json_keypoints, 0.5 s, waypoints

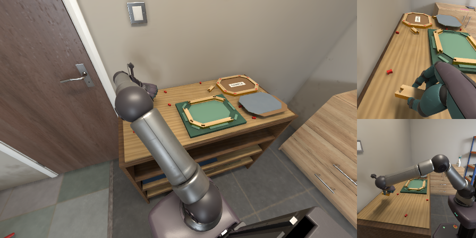R 702 -87 92, 45 -22 -86, -45 -89 0, 9, tips 15 30 124, 18 63 126, 6 44 64, -9 41 58, -21 40 52. Base. Camera 12 115 603, 59 -34 -73, -49 -87 0
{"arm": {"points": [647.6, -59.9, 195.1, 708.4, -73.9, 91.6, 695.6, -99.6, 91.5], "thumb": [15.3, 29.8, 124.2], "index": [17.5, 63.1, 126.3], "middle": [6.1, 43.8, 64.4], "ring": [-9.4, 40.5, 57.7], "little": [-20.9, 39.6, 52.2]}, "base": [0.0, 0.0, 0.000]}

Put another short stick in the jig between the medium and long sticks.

{"arm": {"points": [550.0, -149.5, 194.1, 598.6, -186.4, 90.2, 584.1, -200.2, 90.2], "thumb": [17.5, 51.0, 117.4], "index": [19.6, 39.5, 117.0], "middle": [6.1, 44.8, 62.8], "ring": [-10.3, 41.3, 56.9], "little": [-20.9, 40.5, 51.4]}, "base": [-0.2, 0.0, 0.000]}
